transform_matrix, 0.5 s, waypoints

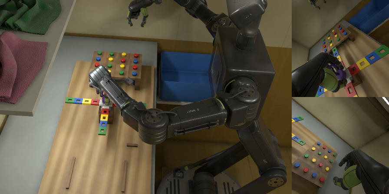R 420 -353 279, 0 0 -100, 100 0 0, 21, tips 15 21 125, 15 72 125, 6 43 74, -10 40 66, -21 39 59. L 515 9 139, 1 2 -100, 1 100 2, 30, tips 15 -24 124, 22 -67 125, 4 -71 125, -13 -65 122, -27 -66 109. Base. Camera 388 1103 1161, -2 -74 -67, -100 -3 6
right matrix: 0.000 1.000 -0.002 0.420 1.000 0.000 0.001 -0.353 0.001 -0.002 -1.000 0.279; gripper: 0.021; thumb: 0.015 0.021 0.125; index: 0.015 0.072 0.125; middle: 0.006 0.043 0.074; ring: -0.010 0.040 0.066; little: -0.021 0.039 0.059
left matrix: -1.000 0.011 0.010 0.515 0.011 1.000 0.018 0.009 -0.010 0.018 -1.000 0.139; gripper: 0.030; thumb: 0.015 -0.024 0.124; index: 0.022 -0.067 0.125; middle: 0.004 -0.071 0.125; ring: -0.013 -0.065 0.122; little: -0.027 -0.066 0.109
base: 0.000 0.000 0.000

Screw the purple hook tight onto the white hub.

right matrix: 0.000 1.000 -0.003 0.420 1.000 0.000 0.001 -0.354 0.001 -0.003 -1.000 0.279; thumb: 0.015 0.021 0.124; middle: 0.007 0.043 0.074; ring: -0.009 0.040 0.066
left matrix: -0.724 -0.690 0.009 0.515 -0.690 0.724 0.016 0.005 -0.017 0.005 -1.000 0.139; gripper: 0.042; thumb: 0.015 -0.018 0.124; index: 0.021 -0.075 0.125; middle: 0.004 -0.075 0.125; ring: -0.013 -0.076 0.122; little: -0.027 -0.077 0.109
